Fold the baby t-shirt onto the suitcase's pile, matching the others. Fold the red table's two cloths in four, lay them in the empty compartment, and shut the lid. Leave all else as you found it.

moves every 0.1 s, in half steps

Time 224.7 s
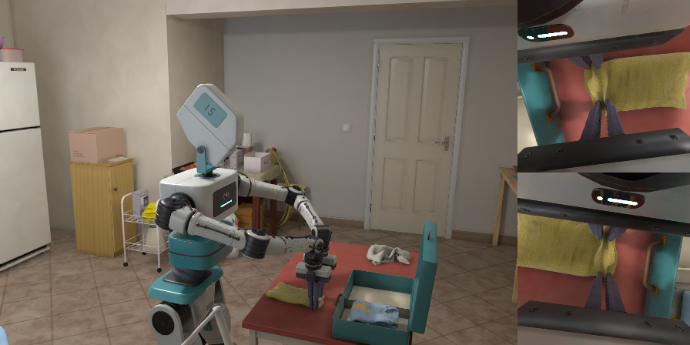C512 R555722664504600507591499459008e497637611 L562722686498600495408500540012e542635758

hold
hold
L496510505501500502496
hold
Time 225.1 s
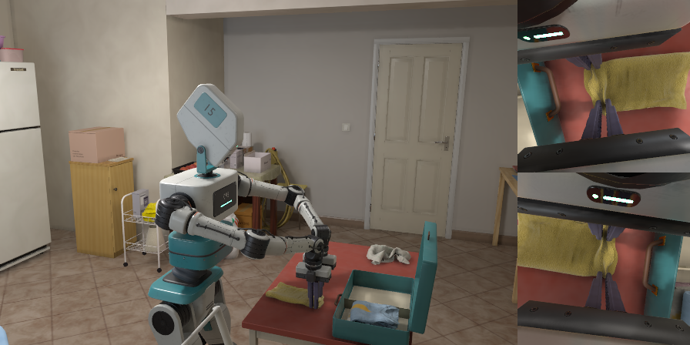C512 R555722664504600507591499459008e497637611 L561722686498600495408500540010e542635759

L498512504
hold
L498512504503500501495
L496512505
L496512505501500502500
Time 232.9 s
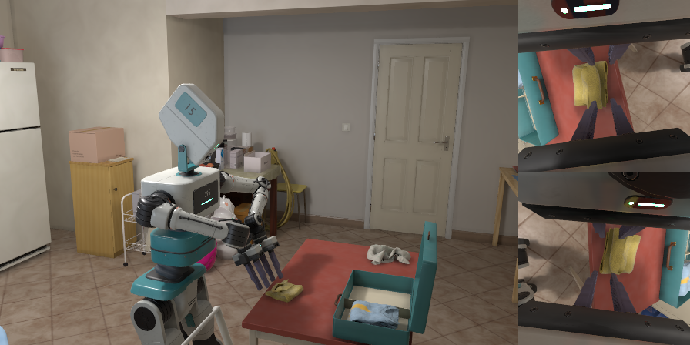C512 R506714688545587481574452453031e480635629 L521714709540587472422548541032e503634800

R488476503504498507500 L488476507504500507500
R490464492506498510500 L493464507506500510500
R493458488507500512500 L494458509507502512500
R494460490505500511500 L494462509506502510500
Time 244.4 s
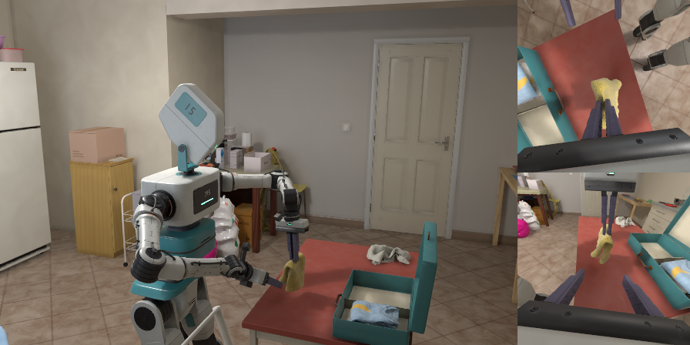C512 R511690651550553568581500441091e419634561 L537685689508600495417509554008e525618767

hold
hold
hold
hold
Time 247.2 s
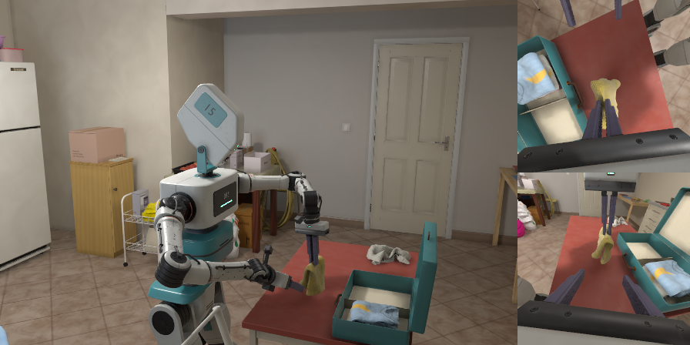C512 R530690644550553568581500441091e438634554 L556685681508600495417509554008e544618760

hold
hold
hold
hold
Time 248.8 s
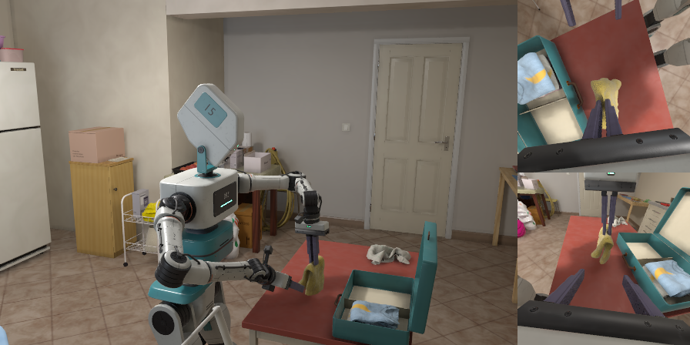C512 R530690644550553568581500441091e438634554 L556685682508600495416509554008e544618760

L515488502498474501500
L518486503498468501500
L518484503497468499500
L518484503497468499500
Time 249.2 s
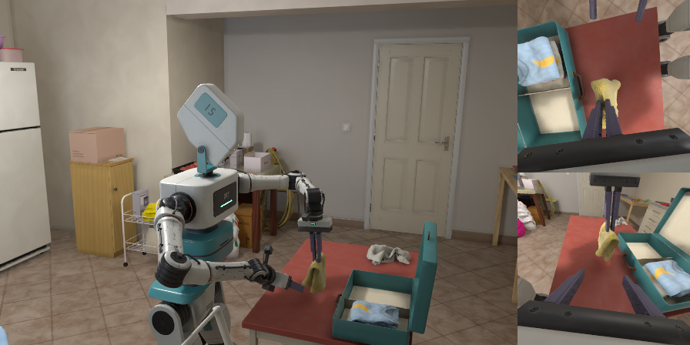C512 R530690644550553568581500441091e438634554 L560682682508600495407509535008e544618760

L518484503498468501500
L518484503498468501500
L518484503498470501500
L518486503498470501500
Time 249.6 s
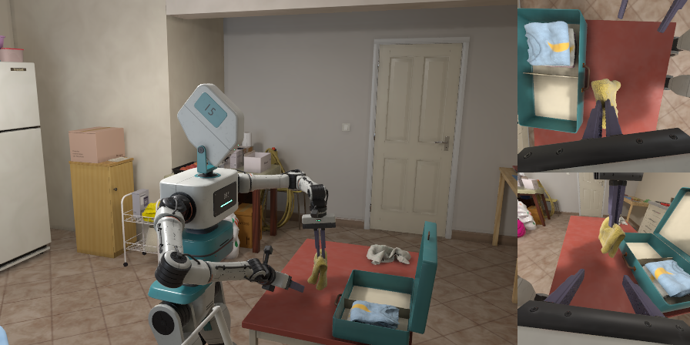C512 R530690644550553568581500441091e438634554 L564678683509600495401509511008e544617760

L518486503497468499500
L518484503497468499500
L519484505498468501500
L518486503498468501500e501490497
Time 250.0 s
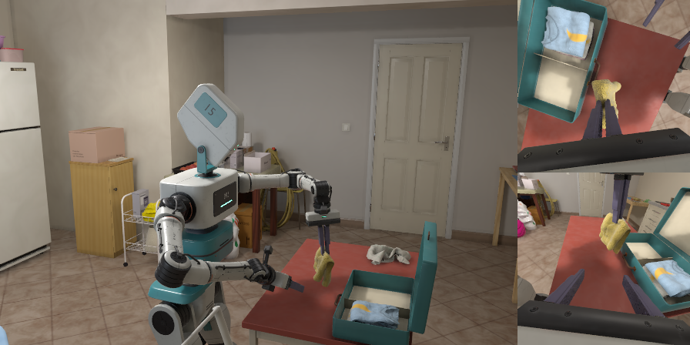C512 R530690644550553568581500441091e438634554 L568675684509600496401508487007e544616759

L518486503497468499500e500488500
Re502498499 L516484504497470499500e500490500
L519484505498470501500e501492495
L518484503497468502500
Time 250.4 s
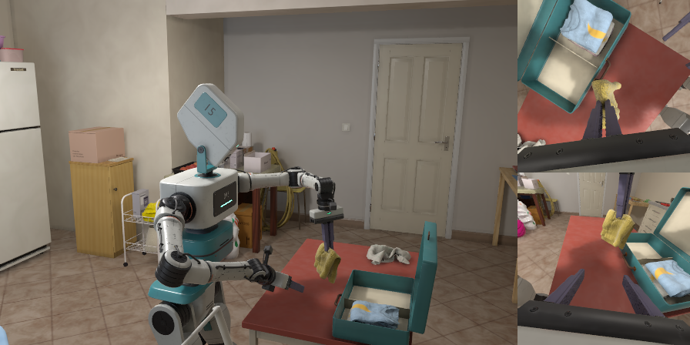C512 R530690644550553568581500441091e439633554 L571672684510599496406508467007e544613758

L517486501496468500500
L520492502496468500500
L525496499495468499500
L526500496495470499500
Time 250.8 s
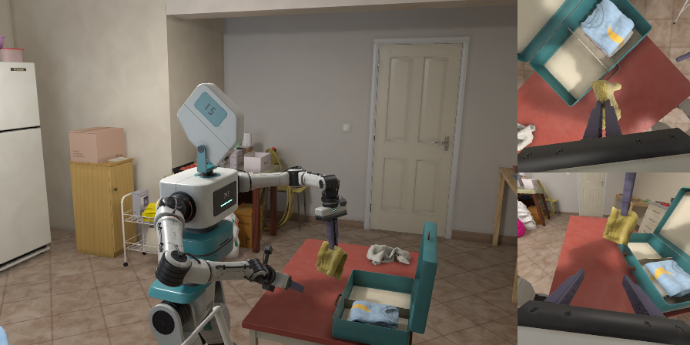C512 R530690644550553568581500441091e439633554 L576670685510599495417506445007e544613758

L526500496495470499500
L526498496495468499500
L525498499493468497500
L525498499493470497500
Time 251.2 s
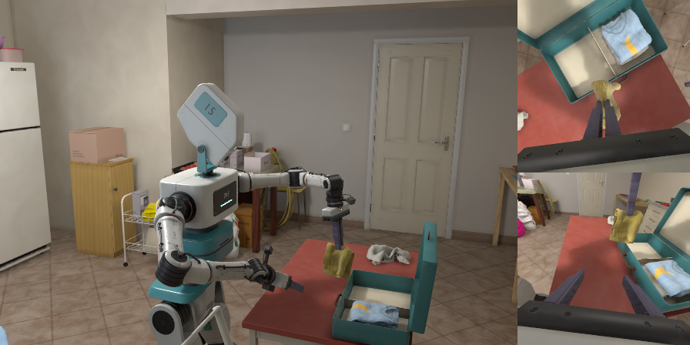C512 R530690644550553568581500441091e439633554 L582669684513599494435503424006e544613757

L525500499493468500500
L526500496493468500500e502496492
L526498496495470499500e502496492
L526498496493470497500e502496492
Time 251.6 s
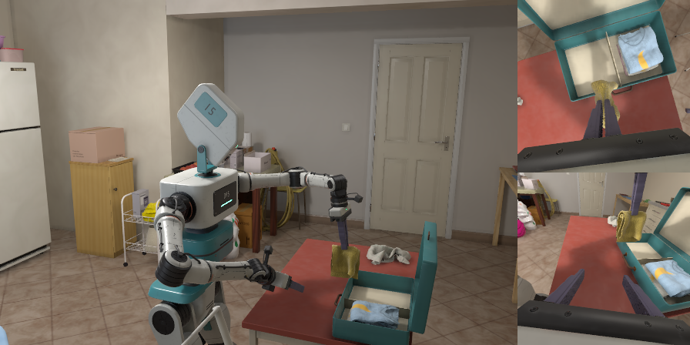C512 R530690644550553568581500441091e439633554 L588669683515599492454500411006e545613755

L525500499493468497500
L525498499495468499500
L527496498493470500490
L526498496493470500500
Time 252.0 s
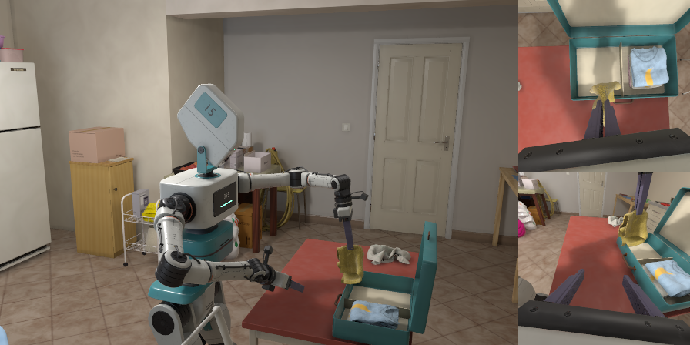C512 R530690644550553568581500441091e439633553 L593669683518598491477495403005e545613754

L525500499493468497500
L525500499493468497500
L527498498495468499500
L526498496495468499500
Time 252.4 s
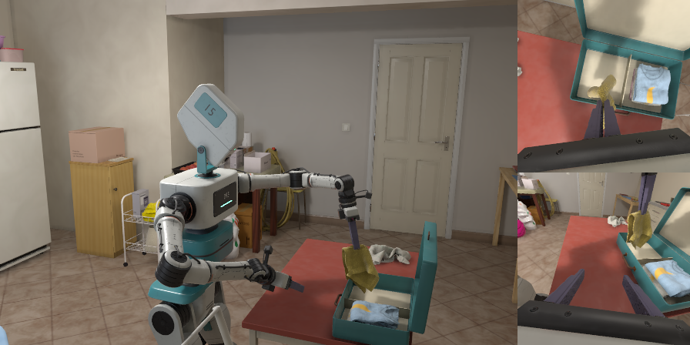C512 R530690644550553568581500441091e439633553 L599669682521597491501491400004e545614751

L526498496492470498500
L528502497489470497500
L529504494489468497500
L530506491488468496500
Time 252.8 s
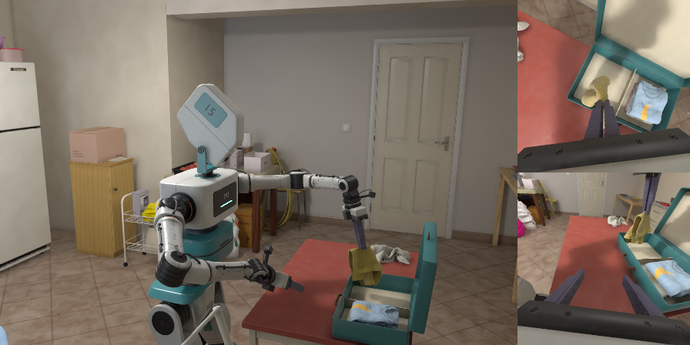C512 R530690644550553568581500441091e439633553 L605669681524596490524484404004e546615749

L531504490486470497500
L531504490486470497500e502502492
L533504492486470497500e502500492
L533504492486470497500e502500492
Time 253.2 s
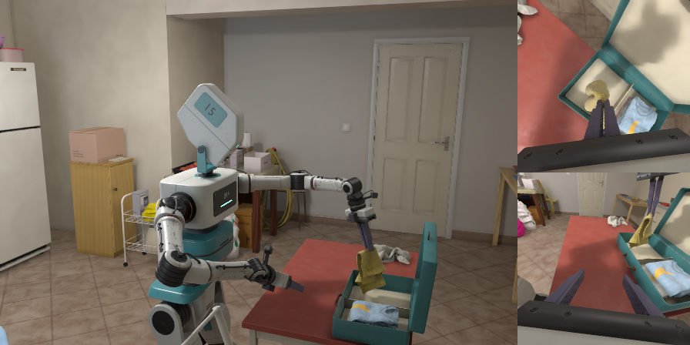C512 R530690644550553568581500441091e439633554 L611670679528595487543475413004e546615747

L530504491486470497500e499506491
L530504491488470496500
L528506492488472496500
L518504496492482498500
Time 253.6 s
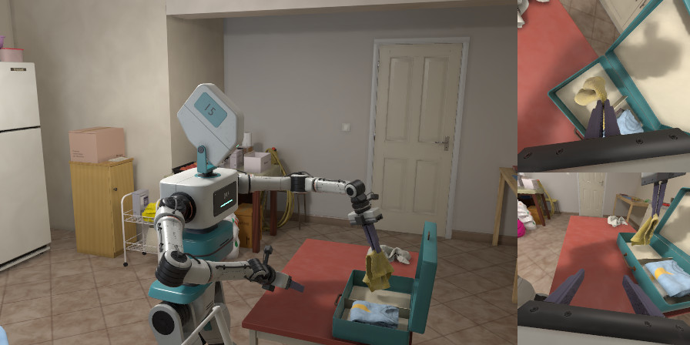C512 R530690644550553568581500441091e439633554 L618671678534593485560466428004e546617744

hold
hold
L500498500
L503500501500498500500
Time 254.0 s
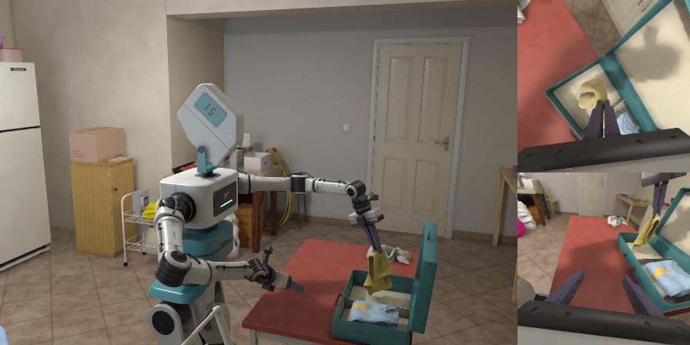C512 R530690644550553568581500441091e439633554 L620671677535592484564464432004e546617744

L514500496495486499500
L526502493489474497500
L530504491486470497500
L531508490486470497500
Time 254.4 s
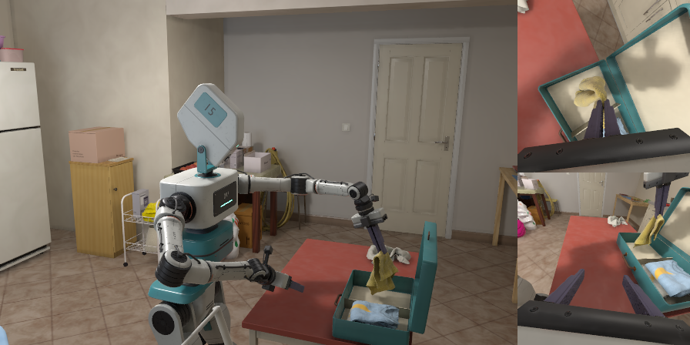C512 R530690644550553568581500441091e439633553 L624672676539591484573459445004e546618741

L534522491487474494500
L537538487485478491500
L538546486484480489500
L534542486485482491500
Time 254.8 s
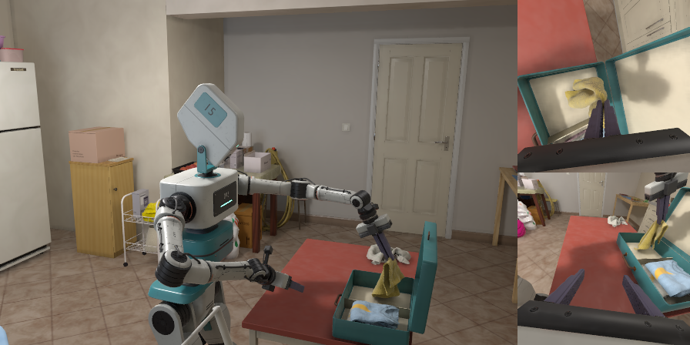C512 R530690644550553568581500441091e439633553 L632679673546587482579450464004e546623737

L521524492491488494500
hold
L500500500
hold
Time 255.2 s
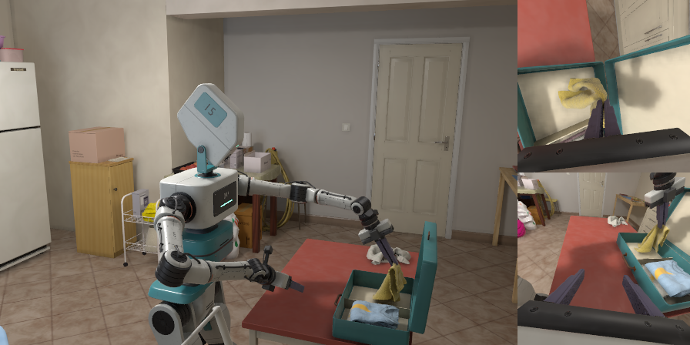C512 R530690644550553568581500441091e439633554 L635682672550585481579447470004e546625736

hold
hold
L492472502504508495500e502484522
L485444507507514489500e504472545
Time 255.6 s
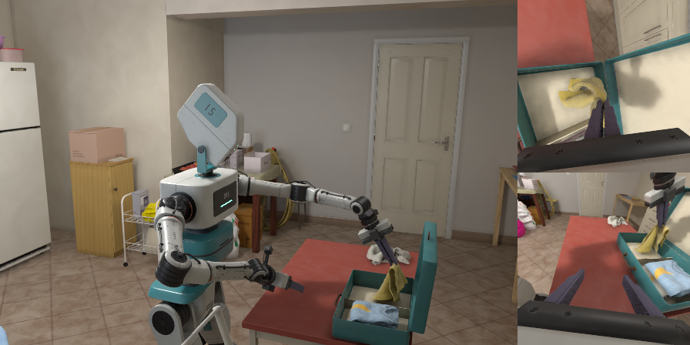C512 R530690644550553568581500441091e439633554 L635682672550585481579447469004e546624737

L480434510509518488500
L481436507509518488500
L483436506509518488500
L481436507509520488500
